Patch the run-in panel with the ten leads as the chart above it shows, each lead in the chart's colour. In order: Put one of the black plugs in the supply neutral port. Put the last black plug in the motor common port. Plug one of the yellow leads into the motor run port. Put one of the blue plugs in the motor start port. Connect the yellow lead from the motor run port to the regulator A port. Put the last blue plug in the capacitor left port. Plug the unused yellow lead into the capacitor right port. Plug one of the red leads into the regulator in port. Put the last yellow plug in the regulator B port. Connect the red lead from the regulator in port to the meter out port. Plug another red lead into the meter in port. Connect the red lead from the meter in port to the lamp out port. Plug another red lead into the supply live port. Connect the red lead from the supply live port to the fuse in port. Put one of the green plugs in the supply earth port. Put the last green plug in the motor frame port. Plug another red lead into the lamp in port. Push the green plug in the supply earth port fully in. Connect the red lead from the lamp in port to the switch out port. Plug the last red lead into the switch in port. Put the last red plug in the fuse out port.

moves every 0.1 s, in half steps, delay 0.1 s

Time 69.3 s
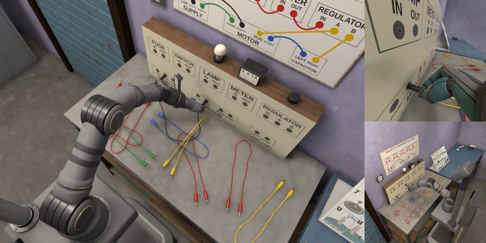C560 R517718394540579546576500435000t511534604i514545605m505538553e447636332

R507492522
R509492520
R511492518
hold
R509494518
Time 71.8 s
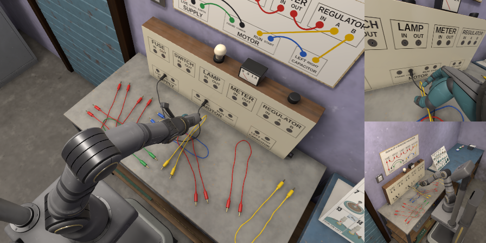C560 R503706373483579559597504522016t513520604i513559605m505536562e454613295

R482498463506426502500
R486494461508424502500
R490492458508424500500
R490494458508422500500
R488498459508422502500
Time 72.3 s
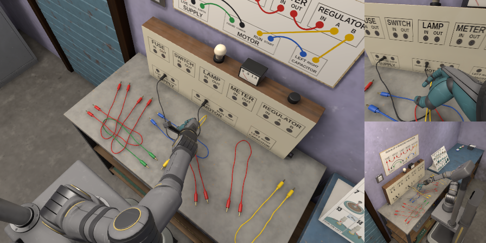C560 R497707365454578544574506567016t513520604i513559605m505536562e474633262

R482504459506422502500
R476508459504422504500
R474510459502422504500
R472510459502422504500
R472512459502420504500
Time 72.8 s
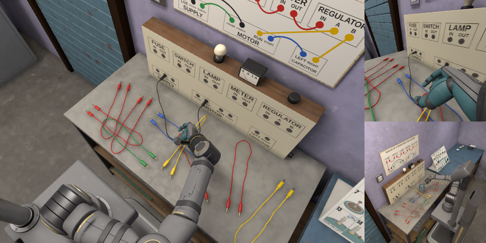C560 R493708355437576516529504596016t513520604i513559605m505536562e481661253

R470514459502422504500
R470520461502422502500
R470524461502422502500
R470532463500422502500e517528565
R472538465500422502500
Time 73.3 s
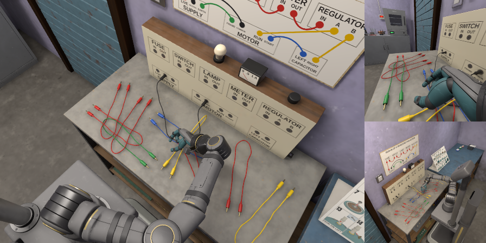C560 R487712346436575483475502597016t513520604i513559605m505536562e485668262

R473548469500422502500
R477554473500422502500
R479564477500432502500
R483568481500444502500
R487566487500464502500
